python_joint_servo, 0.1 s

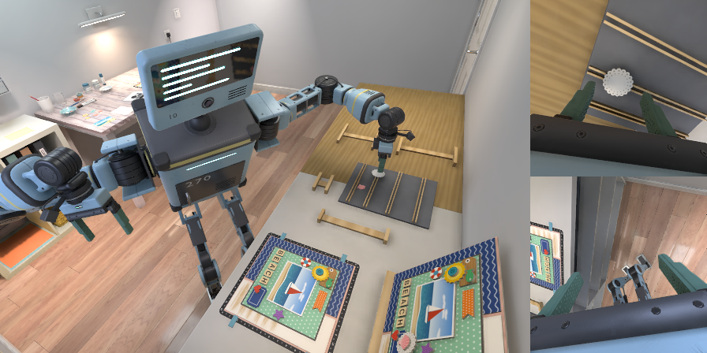R joints 137 89 -63 140 -61 103 -92, 302 -338 246, 22 13 -97, -48 -85 -22, 110. L joints 103 108 -78 100 95 -85 36, 301 650 69, 0 0 -100, 70 -72 0, 66. Torso joints 364. Base. Camera 958 -168 819, -71 32 -63, 46 89 -7
right.servo_j([2.388, 1.550, -1.108, 2.441, -1.071, 1.800, -1.613])
right.gripper.move(0.110)
left.servo_j([1.800, 1.886, -1.364, 1.738, 1.652, -1.479, 0.627])
left.gripper.move(0.066)
torso.move(0.364)
base.move(0.000, 0.000, 0.000)

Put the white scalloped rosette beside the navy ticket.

right.servo_j([2.394, 1.545, -1.102, 2.437, -1.064, 1.806, -1.610])
left.servo_j([1.799, 1.887, -1.401, 1.751, 1.637, -1.436, 0.629])
torso.move(0.361)
